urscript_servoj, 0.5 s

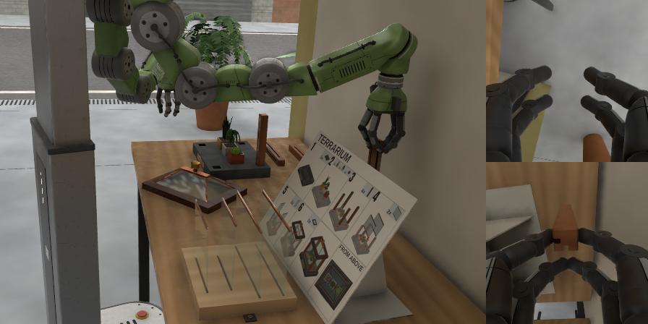R joints 30 35 51 31 111 159 96, 563 -476 243, 0 0 -100, 96 -27 0, 20, tips 18 -18 146, 18 17 146, -18 7 146, -18 -6 146. L joints 46 2 38 76 114 155 -19, 381 506 77, 0 0 -100, -5 100 0, 33, tips 18 25 146, 18 -24 147, -18 -24 147, -18 25 147. Torso joints 720. Base. Camera -373 -1434 672, 46 81 -36, 88 -47 6
servoj([0.5261, 0.6075, 0.8832, 0.5468, 1.9319, 2.7689, 1.6789]) # right
rq_move(215) # right
set_thumb([0.018, -0.018, 0.146]) # right
set_index([0.018, 0.017, 0.146]) # right
set_middle([-0.018, 0.007, 0.146]) # right
set_ring([-0.018, -0.006, 0.146]) # right
servoj([0.8031, 0.0268, 0.6587, 1.3287, 1.9874, 2.7097, -0.3383]) # left
rq_move(187) # left
set_thumb([0.018, 0.025, 0.146]) # left
set_index([0.018, -0.024, 0.147]) # left
set_middle([-0.018, -0.024, 0.147]) # left
set_ring([-0.018, 0.025, 0.147]) # left
set_torso([0.720])
set_base([0.000, 0.000, 0.0000])

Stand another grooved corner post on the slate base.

servoj([0.4501, 0.5340, 1.0302, 0.4910, 1.8706, 2.8344, 1.6163]) # right
rq_move(251) # right
set_thumb([0.019, 0.013, 0.129]) # right
set_index([0.018, -0.026, 0.118]) # right
set_middle([-0.018, -0.034, 0.115]) # right
set_ring([-0.018, 0.035, 0.114]) # right
servoj([0.8040, 0.0271, 0.6596, 1.3276, 1.9881, 2.7096, -0.3393]) # left
rq_move(186) # left
set_thumb([0.018, 0.026, 0.147]) # left
set_index([0.018, -0.025, 0.147]) # left
set_middle([-0.018, -0.025, 0.147]) # left
set_base([0.000, 0.000, -0.0002])
